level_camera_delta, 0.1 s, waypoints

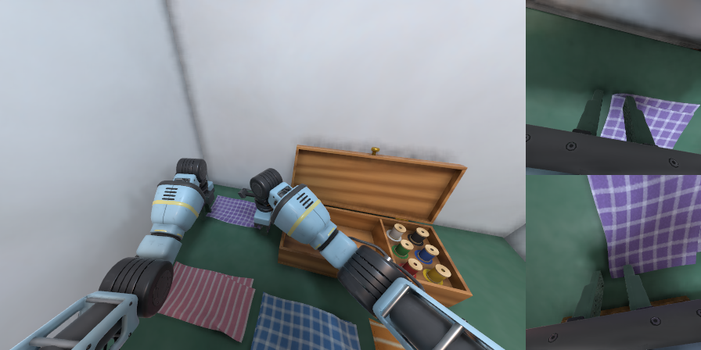R 10 530 372, 0 100 0, 26 0 97, 28. L -218 529 438, 1 100 -1, 26 1 97, 28. Base. Head 0 38. Camera 552, 0 62 79, 100 0 0

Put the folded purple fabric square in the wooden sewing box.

R500504500500500500500 L500504500500500500500 B500500500 E499500
